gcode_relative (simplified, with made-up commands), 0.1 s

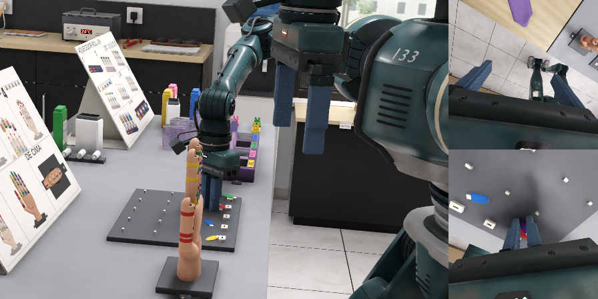R 353 -256 22, -1 0 -100, 54 -84 0, 12. L 379 340 332, 0 0 -100, 0 -100 0, 110. Base. Camera 619 1072 512, -20 -94 -27, -98 19 7

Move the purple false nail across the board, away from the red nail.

T1 G91 G1 X2.0 Y-0.3 Z5.1 A-0.1 B-0.2 C1.5 S9.8
